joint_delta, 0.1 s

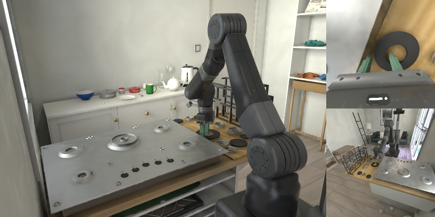R joints 3 43 87 0 50 -38, 558 -91 32, 0 0 -100, 58 -81 0, 47. Torso joints 459. Base. Camera -372 528 519, 88 -38 -30, -40 -91 -4

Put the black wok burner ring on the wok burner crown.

R500506503500490501500 B500500500
